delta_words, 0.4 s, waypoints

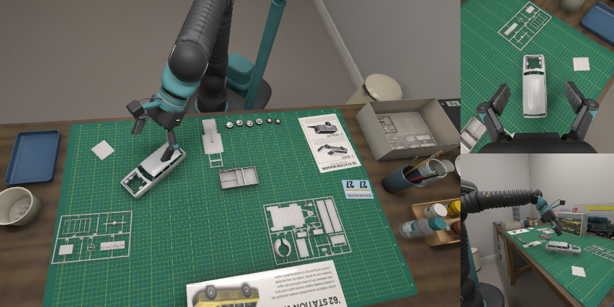R -138 558 297, -40 80 -45, -75 0 66, 96. Camera 674, 10 88 46, 99 -12 0

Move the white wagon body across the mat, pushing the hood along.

R right 6 up 20 away 19 tipaway 0 open 1
